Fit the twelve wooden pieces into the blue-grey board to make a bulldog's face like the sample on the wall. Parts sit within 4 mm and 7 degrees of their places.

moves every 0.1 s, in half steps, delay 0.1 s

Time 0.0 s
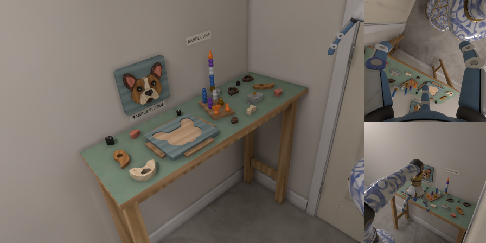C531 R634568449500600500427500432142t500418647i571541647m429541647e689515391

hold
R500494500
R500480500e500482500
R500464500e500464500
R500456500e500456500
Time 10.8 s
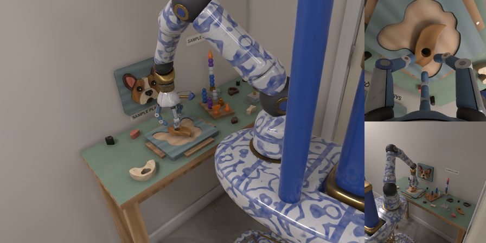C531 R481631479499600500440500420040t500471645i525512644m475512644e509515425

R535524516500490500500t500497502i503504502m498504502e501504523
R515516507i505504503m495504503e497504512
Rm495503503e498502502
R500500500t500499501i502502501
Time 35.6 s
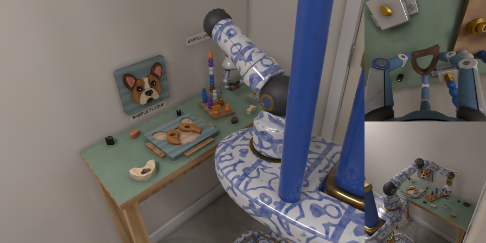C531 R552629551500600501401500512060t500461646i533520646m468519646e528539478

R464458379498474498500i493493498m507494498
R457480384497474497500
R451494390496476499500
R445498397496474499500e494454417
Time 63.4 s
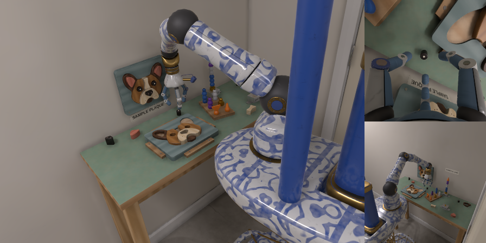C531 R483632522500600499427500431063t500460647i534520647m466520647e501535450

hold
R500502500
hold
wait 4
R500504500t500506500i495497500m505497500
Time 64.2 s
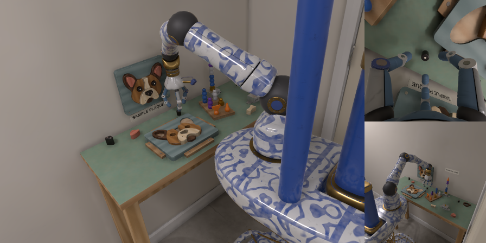C531 R483634522500600500427500432063t500460647i534520647m466520647e501536451

R500508500t500511500i490494500m510494500
R500512500t500512500i489494500m510494500
R500514498t500503499i496498499m503498499
R500518498t500506498i492495497m508495497
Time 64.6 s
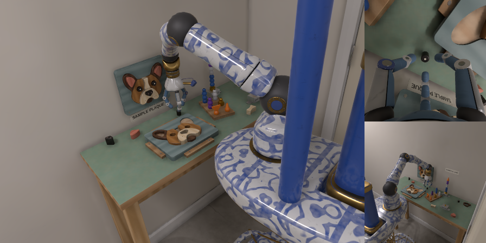C531 R483636522500600500427500432042t500471647i525515647m474515647e501537452

R500520500t500501500i499499500m500499500
R500520500t500504499i496497499m504498499
R500518500t500505499i494496498m506497499
R500514500t500499501i501501501m499501501
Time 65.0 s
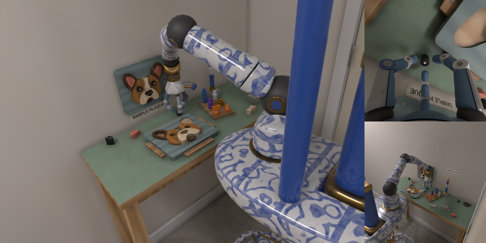C531 R483640522500600500427500432036t500474646i522512646m477513645e500539453

R500508500t500501500i498499500m502499500
Rt500498502i504503502m497501502
Rt500499501
hold
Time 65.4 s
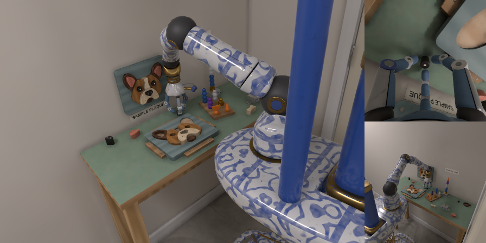C531 R483642522500600500427500432034t500474646i521512646m478513646e500540453

hold
Rt500503500i498499500m503499500
Rt500509500i493496500m508496500
Rt500513500i490494500m511494500
Rt500509500i490494500m510494500
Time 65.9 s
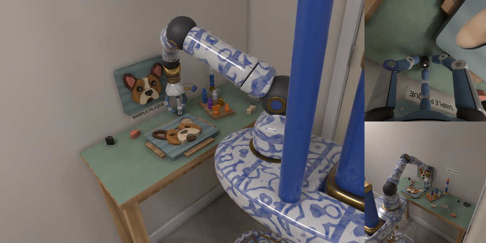C531 R483642522500600500427500432027t500479647i519511647m481511647e500540453

Rt500504498i495497498m505497498
Rt500506496i492495495m509495495
Rt500507496i491495494m510495494
R501492496m509495495
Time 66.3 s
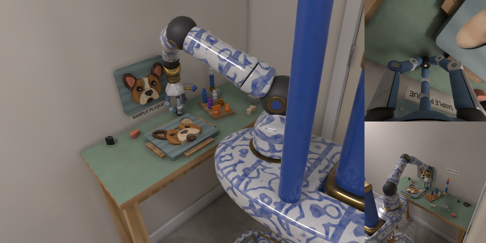C531 R483642522500600500427500432017t500484646i515508646m486508647e500540453

R499482487i492496496
R497460467e498470463
R494442443
R493438414
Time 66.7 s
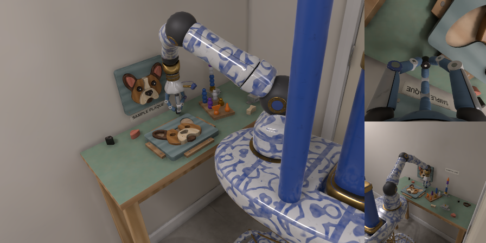C531 R482636517499600500427500432016t500484646i515508646m486508646e500536449

R491446393
R490464379498500498500
R489482375e516452409
R490498381e515466417
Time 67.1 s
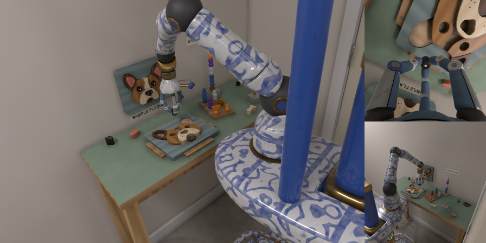C531 R480627494499600501427500432016t500484646i515508646m486508646e503522432

R492508392
R495518415
R495522441
R497524469
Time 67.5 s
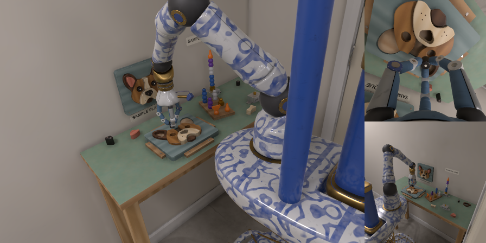C531 R478629473500600500427500432016t500484646i515508646m486508646e506516417

R499520487
R500512498
hold
hold
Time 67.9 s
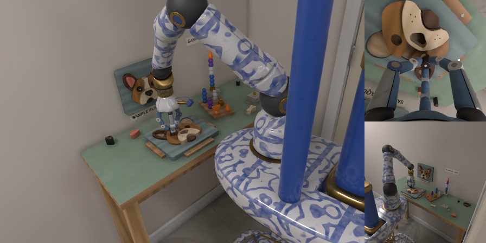C531 R478633471500600500427500432016t500484646i515508646m486508646e505517416

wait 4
R502502500
R502506502
R502508502
R502508500
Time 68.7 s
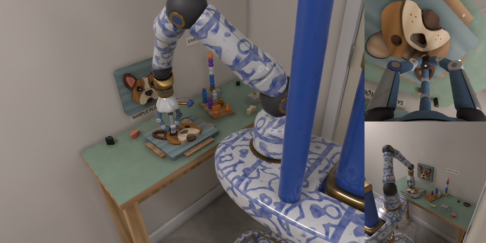C531 R478634471500600500427500432016t500484646i515508646m486508646e505517417

R502508500
R500508500
R500510500
R500510500
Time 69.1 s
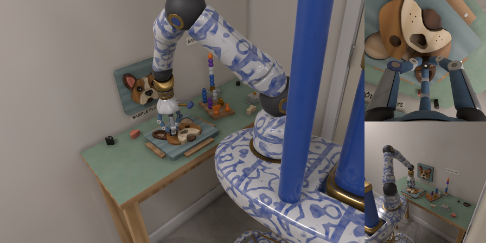C531 R478635471500600500427500432016t500484646i515508646m486508646e504518417

R500510500
R500506500
hold
hold
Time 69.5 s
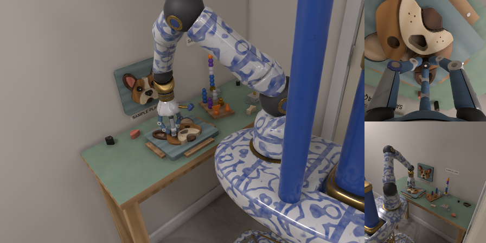C531 R478637471500600500427500432016t500484646i515508646m486508646e503519418

R500500500t500503499i496498498m504497498
Rt500499500i499500500m501500500
Ri501500500m499500500
Rt500498500i501501500m498501500
Rt500498500i502501500
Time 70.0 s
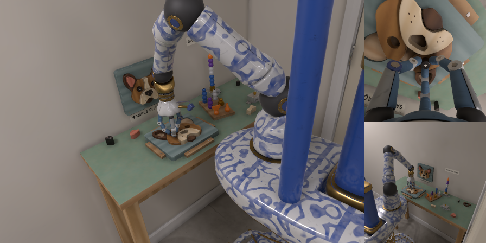C531 R478637471500600500427500432018t500483646i516509646m485508647e503519418

Rt500497500i502502500m497502500
Rt500490500i507504500m491506500
Rt500483500i511507500m487508500
Rt500483499
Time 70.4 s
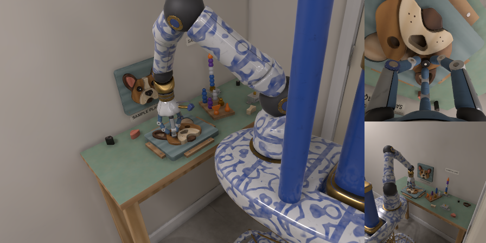C531 R478637471500600500427500432026t500479646i519511646m482510646e503519418

Rt500490499
Rt500499500m496502500
Rt500503501
Rt500504501m498501501
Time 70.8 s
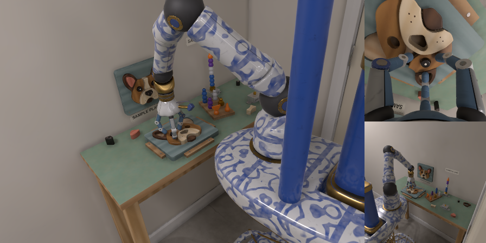C531 R478637471500600500427500432051t500464646i528516646m472516646e503519418

Rm500500501
hold
hold
R498498502500498500500
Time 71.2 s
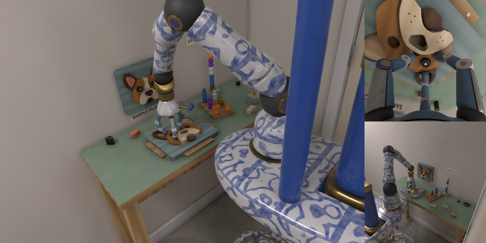C531 R478637471500600500427500432049t500468647i528516646m471516647e504519418

R495492503
R482484506500492500500e495504493
R462474512500482500500
R438474519500472500500
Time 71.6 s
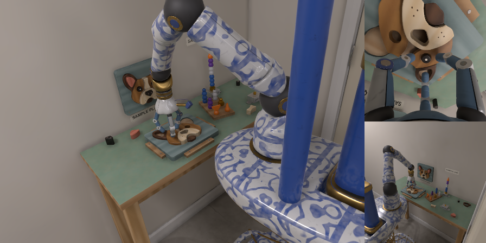C531 R475635472500600500430500429049t500468647i528516646m471516647e503519417

R418484529500464500500
R402494533500458500500
R394498535500454500500e458556533
R394500533500454502500e459560536
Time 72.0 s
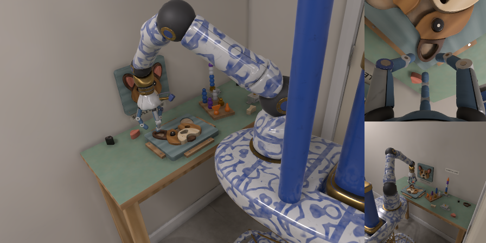C531 R457631478501600500452500412049t500468647i528516646m471516647e498525421

R401502531500456502500e464562541
R418506527500464502500e473558539
R440510521501474504500
R462512512499484504500
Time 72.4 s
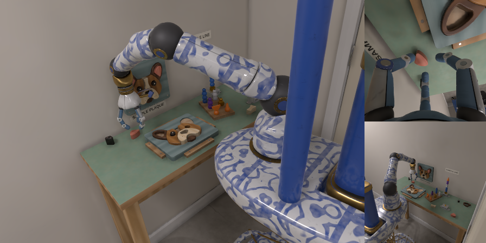C531 R438632485502600500480500402049t500468647i528516646m471516647e490538430

R482510506500492502500
R493508503
R498504500
hold
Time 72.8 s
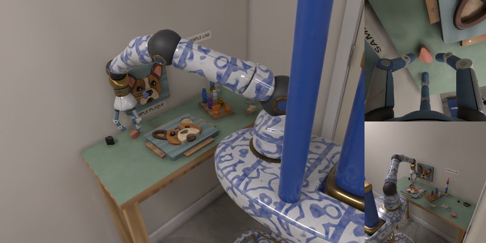C531 R434634486501600500485500401049t500468647i528516646m471516647e488543433

R500500500
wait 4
R502504500
R502508500
R502516502500498500500
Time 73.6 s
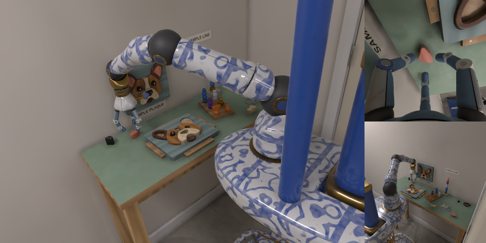C531 R434635486500600500485500401049t500468647i528516646m471516647e488543433

R502522502
R502524500
R500522498
R500518500
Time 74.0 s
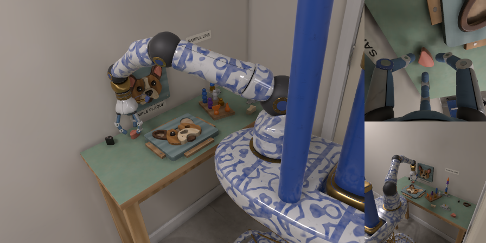C531 R435639486500600500486500401049t500468647i528516646m471516647e488545434

R500512500
R500506500
hold
hold
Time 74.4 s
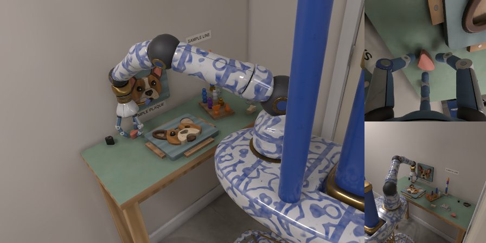C531 R435642486500600500486500401049t500468647i528516646m471516647e487547434

hold
Rt500506500i496497500m506497499
Rt500511500i491495500m511494499
Rt500512500i490494500m511494500
Rt500505500i490495500m509495500
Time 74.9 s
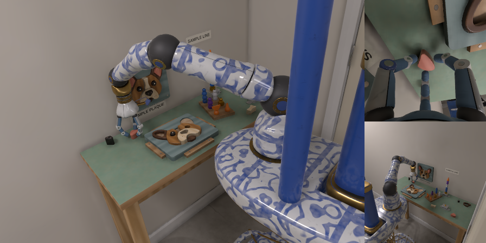C531 R435642486500600500486500401036t500475647i524514647m478513646e487547434

Rt500505500i496498500m504497500
Rt500503499i497498498m504498498
Rt500507497i493496496m508496496
Rt500507496i491495495m509495495
R502496498500502500500
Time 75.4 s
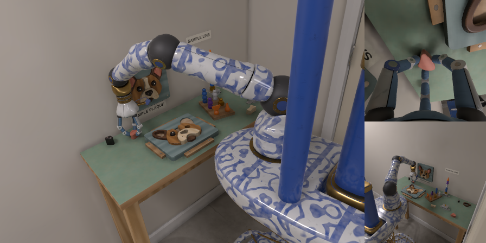C531 R435642486500600500486500401029t500479647i521512647m481511647e487547434

R502488498500504500500
R509472498500514500500
R517450496500526500500
R527438490500542500500e515454469
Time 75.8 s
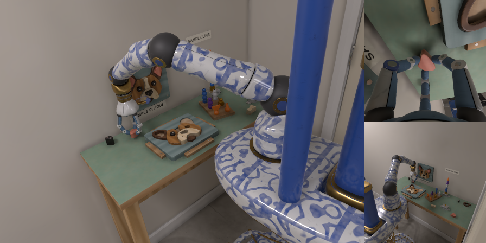C531 R435639486500600500481500402028t500479646i520512646m481511646e488545433

R536440488500558500500e517454461
R542454485500568498500
R549474484500574498500
R549490484500576498500
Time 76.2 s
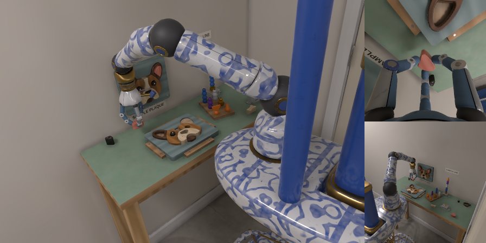C531 R443627483500600500445500417028t500479646i520512646m481511646e492535426

R547498484500578498500e508482463
R549500484500578498500e504486462
R549500484500576500500e506486464
R547502484500574500500e507490469
